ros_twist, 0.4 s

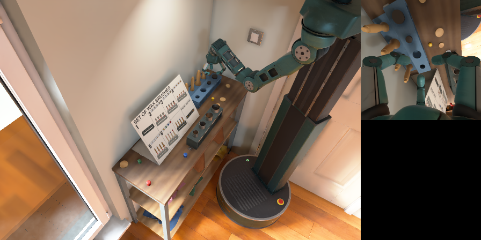R 159 -485 195, 0 1 -100, 39 92 1, 49, tips 0 -33 138, 29 16 138, -28 16 137. Base. Camera 915 521 1233, -30 -56 -77, -89 46 1

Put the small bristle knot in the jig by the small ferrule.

twist: {linear: {x: -0.042, y: -0.094, z: 0.013}, angular: {x: -0.01, y: -0.01, z: 0.04}}
gripper: {position: 0.049}
thumb: {thumb_x: 0.000, thumb_y: 0.000, thumb_z: 0.000}
index: {index_x: 0.000, index_y: 0.000, index_z: 0.000}
middle: {middle_x: 0.000, middle_y: 0.000, middle_z: 0.000}
cmd_vel: {linear: {x: 0.000, y: 0.000}, angular: {z: 0.000}}
